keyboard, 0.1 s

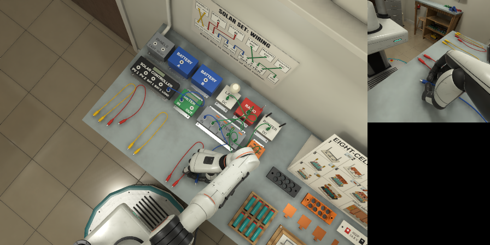R 66 1406 -10, -13 93 -36, -94 0 35, 0, tips 25 52 154, 27 77 156, 9 62 94, -14 57 84, -30 58 76. Base. Camera 1404, 1 99 16, 100 -1 0

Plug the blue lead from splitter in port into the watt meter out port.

> a1 r7 s1 i1 l2 thumb 0 -2 0 index 0 1 0 middle 0 0 -1 little -1 1 -2
